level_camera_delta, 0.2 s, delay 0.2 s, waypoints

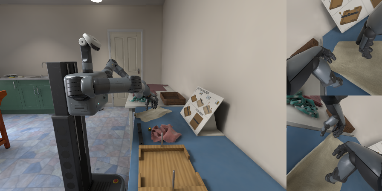R 59 429 1206, -6 100 3, 67 2 74, 64, tips 17 6 124, 27 87 124, 6 87 124, -16 87 121. L 89 430 1350, -1 100 -2, -99 -2 -14, 64, tips 17 -7 124, 27 -87 125, 6 -87 124, -16 -87 121. Base. Camera 502, 0 25 97, 100 0 0

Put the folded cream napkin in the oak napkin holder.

R565502511500477497499t500500500i500500500m500500500r500500500 L465502461498472497501t500500500i500499500m500500500r500500500 B500500500
